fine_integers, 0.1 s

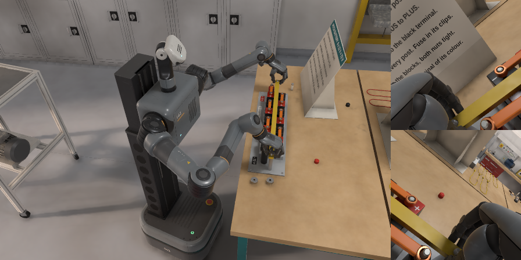R 509 72 115, 0 0 -100, 97 25 0, 19, tips 17 27 124, 25 63 125, 6 63 125, -14 43 56. L 371 620 115, 0 0 -100, -97 -25 0, 19, tips 16 -26 124, 25 -62 124, 6 -62 125, -14 -43 56. Base. Camera 731 -947 1229, -37 63 -68, 89 45 -7
50926,7170,11476,-19156,-24852,-40,1927,1691,2709,12386,2494,6294,12489,560,6278,12475,-1358,4303,5624,37140,62027,11474,24800,-19282,-18,1924,1633,-2583,12389,2482,-6151,12440,560,-6163,12462,-1355,-4271,5637,0,0,0

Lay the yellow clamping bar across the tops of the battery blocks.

50926,7076,11638,-19180,-24846,-37,2151,1691,2609,12386,2489,6430,12464,560,6478,12475,-1350,4312,5626,37150,62044,11652,24807,-19267,-28,2162,1633,-2483,12389,2477,-6283,12416,560,-6290,12434,-1344,-4275,5629,0,0,-1
